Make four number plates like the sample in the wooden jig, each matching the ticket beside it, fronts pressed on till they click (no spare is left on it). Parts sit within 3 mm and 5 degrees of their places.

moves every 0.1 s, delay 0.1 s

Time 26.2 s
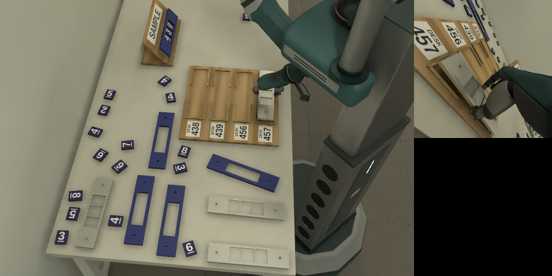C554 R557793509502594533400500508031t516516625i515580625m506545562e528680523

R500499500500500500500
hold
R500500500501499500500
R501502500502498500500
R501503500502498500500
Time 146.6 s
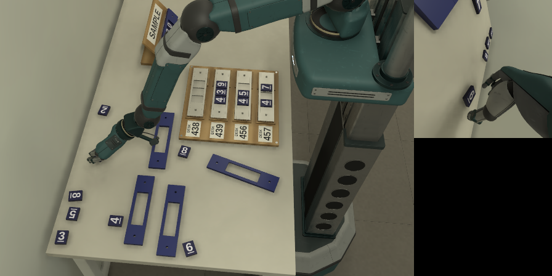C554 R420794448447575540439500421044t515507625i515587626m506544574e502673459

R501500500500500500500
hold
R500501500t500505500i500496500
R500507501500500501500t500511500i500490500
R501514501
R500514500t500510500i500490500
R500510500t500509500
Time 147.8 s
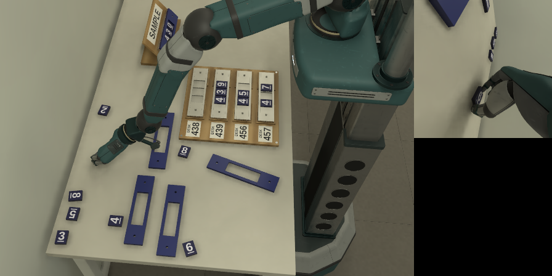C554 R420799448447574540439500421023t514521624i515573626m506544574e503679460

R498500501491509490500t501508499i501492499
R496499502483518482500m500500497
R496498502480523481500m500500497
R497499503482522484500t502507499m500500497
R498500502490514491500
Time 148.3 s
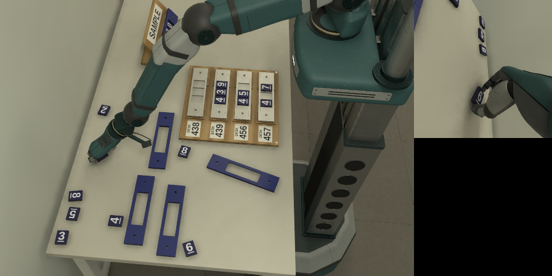C554 R420799448475592531421499439021t514522624i515572626m506544569e502677461

R499500502496506496500t502507499m500500497
R501491502
R504481503500500500500
R512475508501500501500t501505499i501495499m500501498
R524476514t500504499i500496499m500501500
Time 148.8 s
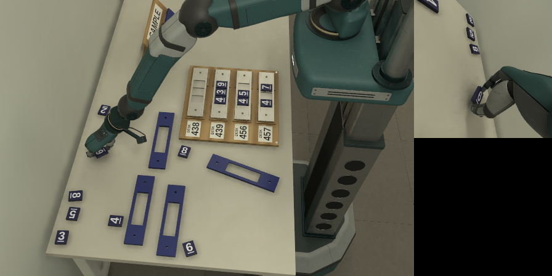C554 R421794449482595527416500446022t515522624i515572626m506544566e501671462

R536481522502501501500m500500501
R545487528502501501500i500495499
R552493532503501501500t500505499i501494499
R556496534503502502500t500506499i501493499
R558499536503503502500t500507499m500500499
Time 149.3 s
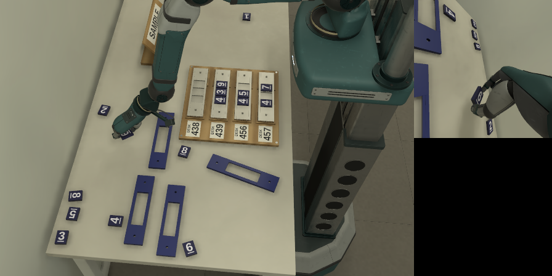C554 R440786461481593530415499448022t515521624i515572625m506544566e500652466

R558500536503504501500t500508499i501493499m500500498
R558501537503504501500
R557501537504505501500m500501498
R557501537504506501500
R558501537504507501500
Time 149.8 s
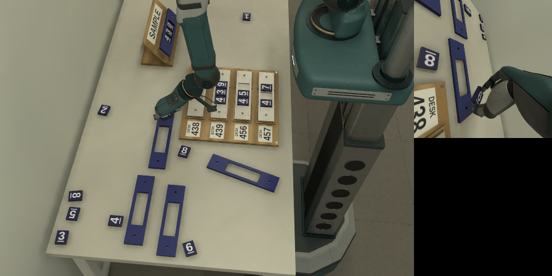C554 R474786481480591537411499454022t515522624i515572625m506545564e500648477

R558501537504508501500
R558501537504510501500
R558501537504512501500
R557502537504513501500
R557502537504515501500
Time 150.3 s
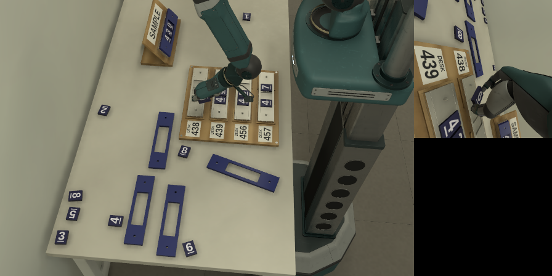C554 R505786499485588545404499471022t515522624i515572625m506545564e502656495

R556503536504517500500
R553505534504517500500
R548507530504517500500
R537510524503514500500
R525513517502510499500
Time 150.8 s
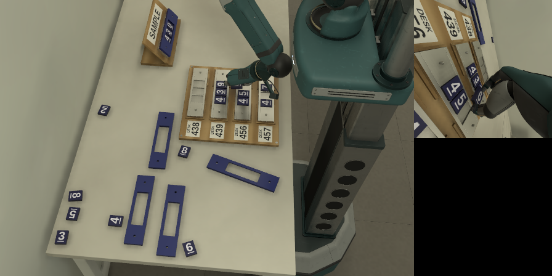C554 R530787515498585552400500498022t515522624i515572625m506545564e514671522

R513509509501506499500t500506499
R505503504501502500500t500503500i500496500m500499501
Rm500499502
Rm500499503
hold
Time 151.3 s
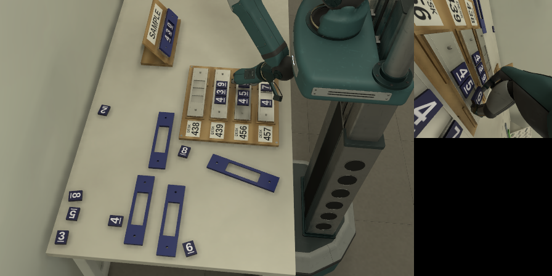C554 R537791520504584554400500507023t514521624i515572626m506544565e520677529

R500502501499501500500
R501505502
R501506501
R500505500
R500503500
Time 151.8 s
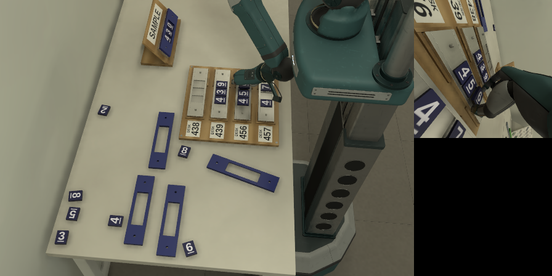C554 R538793520505584553400500509022t514521624i515572626m506544567e521678530

hold
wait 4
R501500499
hold
hold
hold
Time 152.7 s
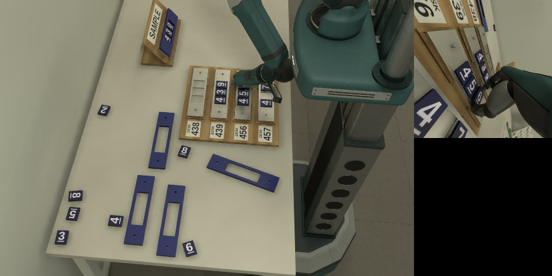C554 R538793520505584553400500508022t514521624i515573626m506544567e521679529

R500499500t500502500i501498500m500500501
R500498500t500499500i500499500m500500499
Rt500498500i500502500m500500499
R499497500t500496500i500504500m500500499
R497491497498500501500t500490500i500512499m500500502
R492484492496499502500t500491500i500510499m500500505
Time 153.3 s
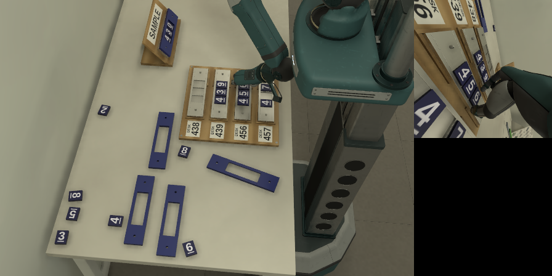C554 R537792520504585553400500508027t514518625i515576626m506544566e521678529

R482485481492498505500t501494500i500506500m500500506
R472490470488497507500i500501500m500500505
R466494463485497507500i500499500m500500503
R463496459483498506500m500500502
R462497456481499506500
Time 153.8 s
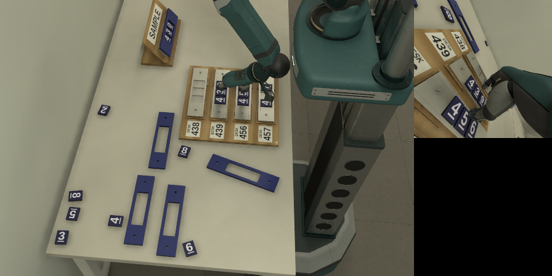C554 R524787505494593535401492505038t515510625i515583625m506544573e509669515

R461498453480500505500
R461499452479502503500
R461500450479503502500
R463501450479505500500
R464503449479506499500
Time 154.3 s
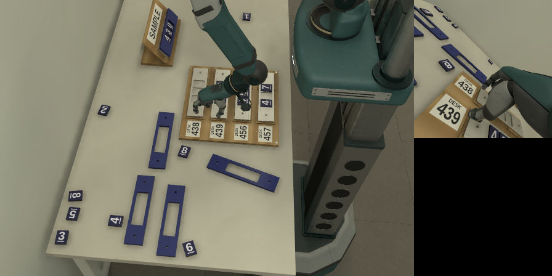C554 R505786482488599503401488511038t515510625i515583625m506544574e500659486

R465506449479508498500
R468510452481508497500
R477514464486506498500
R487517477491504499500
R494511489495502499500
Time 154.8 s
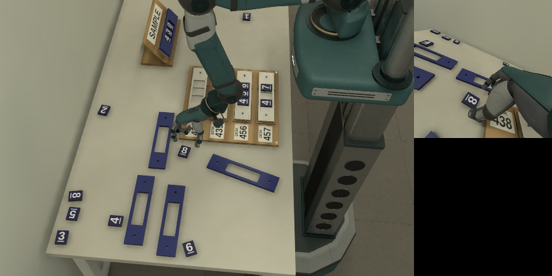C554 R488792455490595469404499527038t515510625i515583625m506544574e500657465

R498504496
hold
hold
R501507501t500505500i500494500
R500514501t500511500i500488500
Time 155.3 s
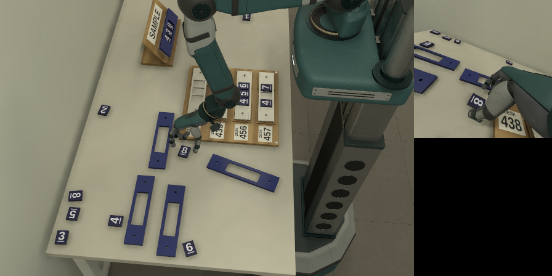C554 R487794453490594467404500528038t515510625i515583625m506544574e500660463

R500514501t500511500i500488500
R500509500t500510500i500488500
R500504500t500509500i500494500
Rt500503500i500495500
Rt499505500
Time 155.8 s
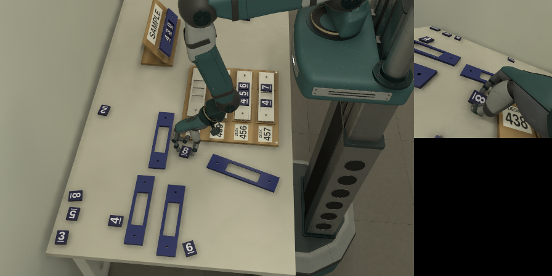C554 R487799453491594467404500528019t516522625i515568626m506544574e500665463

Rt500503499i501496499
R499502501502498500500t500507498i501493498m500500498
R498501499510488499500t500508498i501492498m500500497
R497501497518477498500t499509498m500500497
R498500497521472498500m500500497
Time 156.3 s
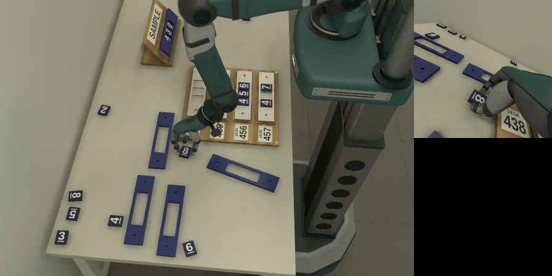C554 R487799453495597475401500516017t517523624i515566625m506544572e500663463

R500501497521471500500m500500497
R500501497520471503500m500500497
R502501496519471504500t499507499m500500497
R503502496519471506500m500500497
R503502496519471509500m500500497
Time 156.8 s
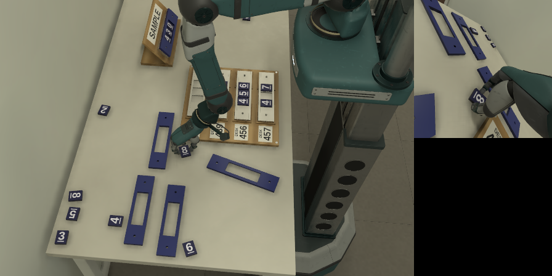C554 R487799453495599511407499464016t516523624i515566625m507544567e501659458

R504503497520470512500m500500497
R505504498520470516500m500501498
R506505498521471521500
R506505498520473524500
R504504499513483517500
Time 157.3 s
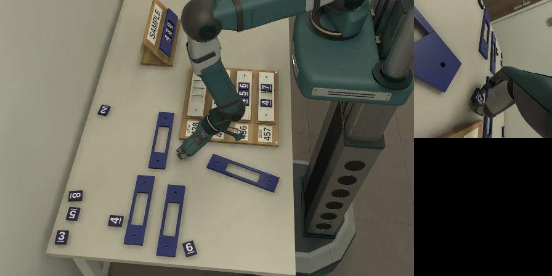C554 R487799452455582534439499421017t514524624i515566625m507545564e502667453

R502502499505494507500t502508499
hold
R500501500
Rt502505499i501495499
R500500500t500502500i500498500
Rt500499500i500501500
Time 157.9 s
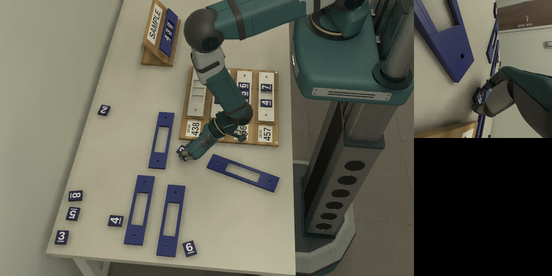C554 R488799452443574536447500415016t514524624i515566625m507545564e504674452

R500499500t500496500i500503500
R500497500t500494500i500505500
R500488500496503499500t500483500i500519500m500499505
R499479500491508497500t501485500i500518500m500500506
R498479502482516494500t501490500m500500506
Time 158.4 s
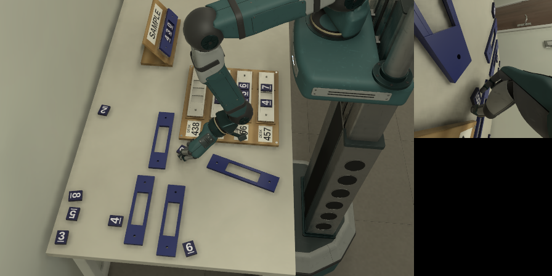C554 R488797452444575535445498416027t514517625i515573626m507545565e503671452

R497485503473525492500m500500505
R497490504467530491500m500499504
R497494504466531491500m500499503
R498497505466531492500
R499500505465532492500
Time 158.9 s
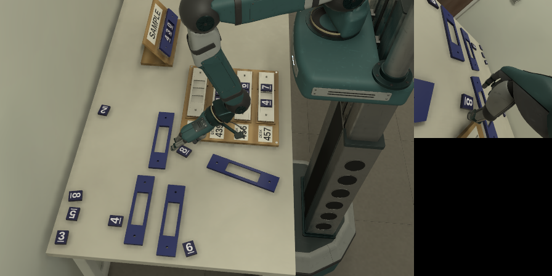C554 R487790453468594512414476455043t515507625i515586625m507544573e501662457

R499501505465532493500
R500502505466531493500m500500501
R501504505466531494500
R501506505467529494500
R501509504473524495500
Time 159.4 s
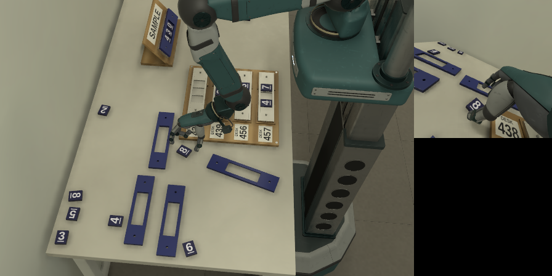C554 R487791453475591466405483526043t515507625i515587625m507543574e500666463

R500510503480518497500
R501507502489510499500
hold
hold
hold
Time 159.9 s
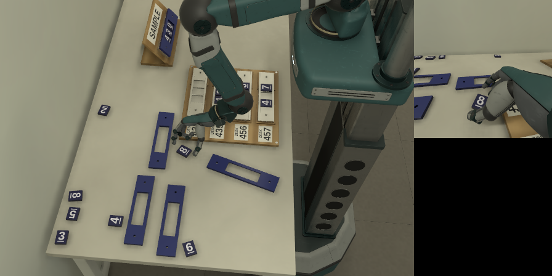C554 R488794453467578447415500553043t515507625i515587625m507543574e501672464

hold
R499507502501500499500t500504500i500494500
R498513502502499499500t500510500i500488500
R498513502t500510500i500488500
R499509501t500510500i500489500
R500504500t500509500i500495500
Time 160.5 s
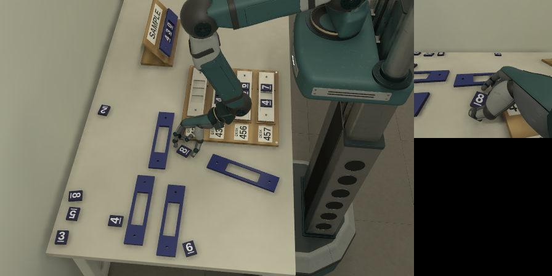C554 R487798454468579448415500552031t515514625i515577625m507543574e501675465

R501502500t499499500
Rt499503499i500493499m500500498
Rt499505499i501491499m500500497
R500501500502498498500m500500497
R498500498513489493500t499508499i500492499m500500497
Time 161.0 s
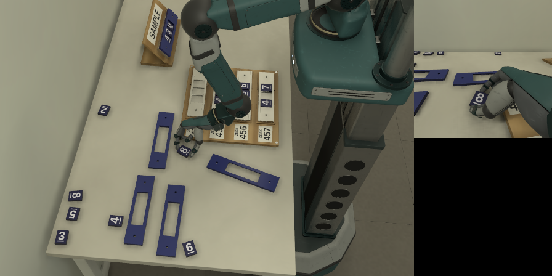C554 R487799454468580449415500552023t517519624i515570625m507543572e501676465

R497499497523479489500m500500497
R497499496526473490500m500500497
R498500496525472492500
R498500496523472495500m500500497
R499501496521472498500
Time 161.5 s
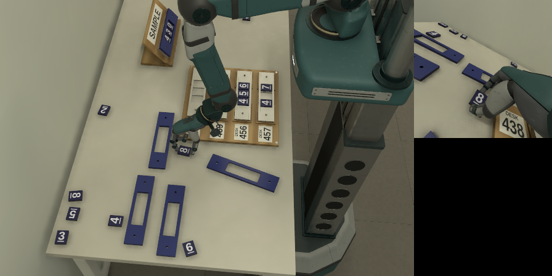C554 R486799454496597478401499513022t517519624i514569626m507543568e500663463

R500501496520472501500
R501501496519472502500t498507499i502492498m500501497
R502501496519472504500
R502502495519472506500
R503502496519472509500
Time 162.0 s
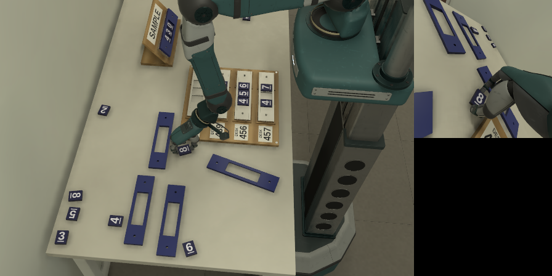C554 R486799454494599513407500463023t516519624i515569625m507544564e501659459

R504503497519472512500
R505504497519472516500
R505504498519474517500
R504503499512484512500
R502500499504494505500t502507499
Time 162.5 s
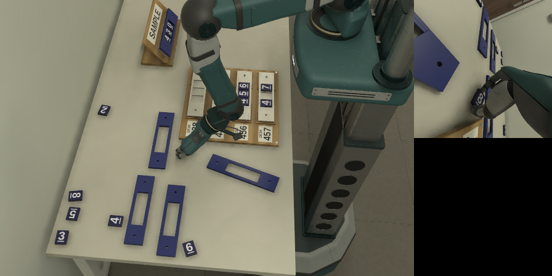C554 R487799453460585534436500423023t514519624i515569625m507544564e502666454

R501489500
R501476505500502500500t502506499i501494499
R502467520498508499500t501505500i500496500m500500501
R504464538497514497500m500500502
R506473554496520496500m500500503
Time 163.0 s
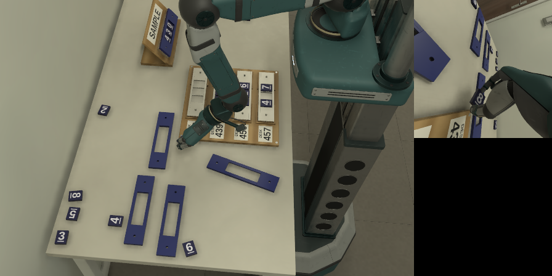C554 R488788458461585536432499427024t516519625i515570626m507544564e501659456

R507484563495524496500t500506499i500494499
R508492567495526497500
R508497568494527497500t500507499i501493499m500500499
R509500569494528497500i501492498
R509502570494527498500t500508499m500500498
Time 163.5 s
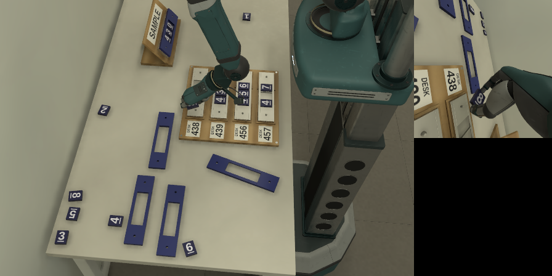C554 R493782491484591539406499465023t516519625i515570626m507544566e500649484

R509507569495526499500i501492498
R509512564495524499500
R507518549496518499500m500500499
R505521532498511499500
R503515516499505500500
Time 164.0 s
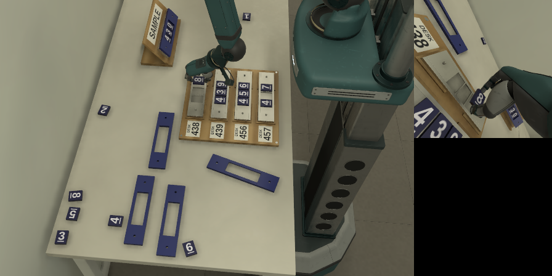C554 R497787519501594534400500503023t516519625i515569625m507544564e508650512

R501505506500502500500
Rt501506499i501494499
Rt501504499i501496499m500500501
Rm500500502
Rt500505499m500500503
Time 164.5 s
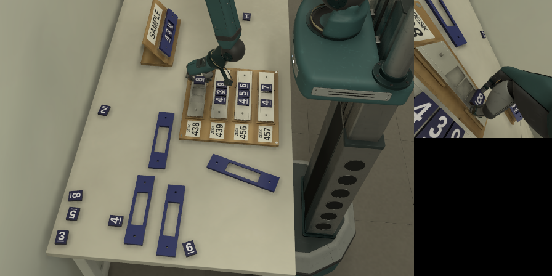C554 R498791523503594533400500507024t516518624i515569625m507544564e509653515

R499501499501499500500
R498504498503496500500
R498505498503496500500
R499506498
R500505499
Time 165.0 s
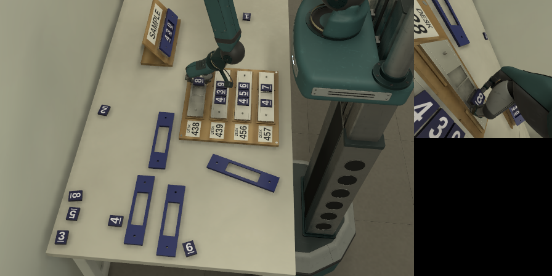C554 R497792522501593536400500503024t516519624i515570625m507544567e509655515

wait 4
R500500500t500502500i500498500
R500499500t500501500i501500500
Rt500498500i500502500
R499497499t500496500i500504500
R498489494499500501500t500489500i500513500m500500502
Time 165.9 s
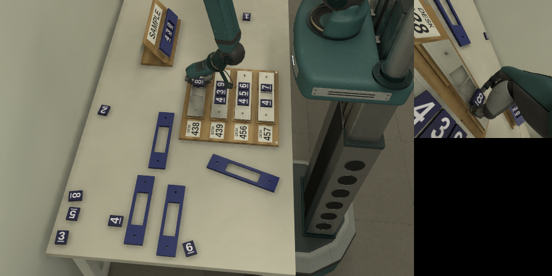C554 R497793522501593536400500503025t516518624i515571625m507544567e509656515

R495483485497499502500t500480500i500523500m500499504
R489485466494498503500t499485500i500519500m499499505
R483490448490497504500t499492500m499500505
R479495438488497504500
R478498436487496504500m500500502
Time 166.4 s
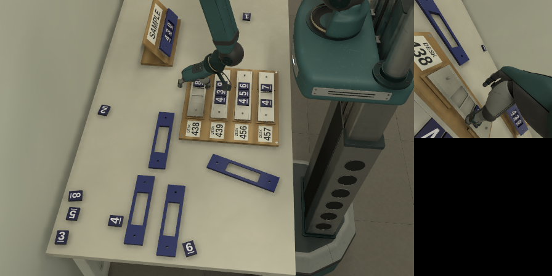C554 R492787508496596527400496501054t515499625i515593626m506543572e505650504

R478499435487497504500
R478500433486497503500
R477500433486497502500
R477500433486498501500
R477500433485499500500
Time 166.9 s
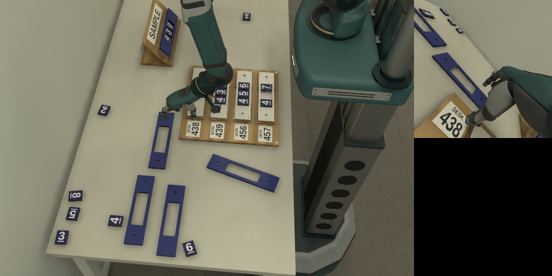C554 R480786474490599504401490497054t515500625i515594626m506543574e500649477

R478500433486500499500
R478500433486500499500
R478501433486501498500
R477501434486502497500
R477502434486503497500
